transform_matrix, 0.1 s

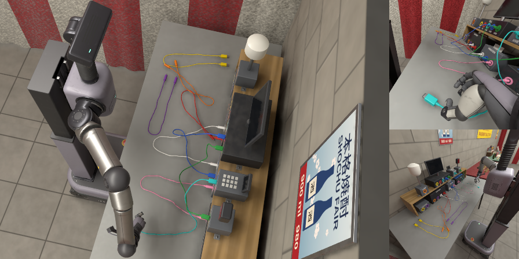R 307 -420 67, -40 27 -88, 54 84 1, 18, tips 13 19 90, 14 61 92, 5 37 63, -9 34 55. Base. Camera 524 -758 1816, -2 42 -91, 98 21 7
matrix: -0.740 0.539 -0.403 0.307 0.469 0.842 0.266 -0.420 0.483 0.008 -0.876 0.067; gripper: 0.018; thumb: 0.013 0.019 0.090; index: 0.014 0.061 0.092; middle: 0.005 0.037 0.063; ring: -0.009 0.034 0.055
base: 0.000 0.000 0.000

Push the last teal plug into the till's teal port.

matrix: -0.752 0.516 -0.410 0.303 0.456 0.856 0.242 -0.425 0.476 -0.005 -0.880 0.050; thumb: 0.013 0.018 0.090; index: 0.014 0.061 0.091
